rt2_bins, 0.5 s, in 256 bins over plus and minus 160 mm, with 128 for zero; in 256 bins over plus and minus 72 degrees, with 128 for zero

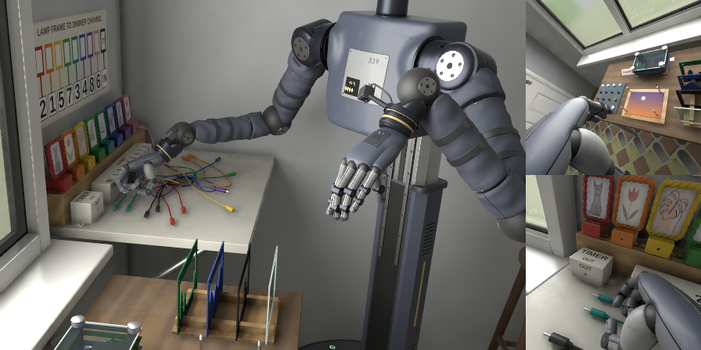R 494 -447 30, 38 35 -86, 79 -61 10, 7, tips 17 31 106, 18 63 108, 7 43 74, -10 40 66, -21 39 59. L 423 291 260, 0 0 -100, -100 0 0, 96, tips 15 12 123, 21 -106 124, 4 -106 125, -13 -107 122, -28 -104 102. Base. Camera 1149 934 646, -59 -74 -34, -79 61 5

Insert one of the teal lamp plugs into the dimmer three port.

0 139 133 118 127 128 129 235 128 128 128 128 128 128 128 128 128 128 128 128 128 128 128 128 128 128 128 128 128 0 128 128 128 128 128 128 128 128 128 128 128 128 128 128 128 128 128 128
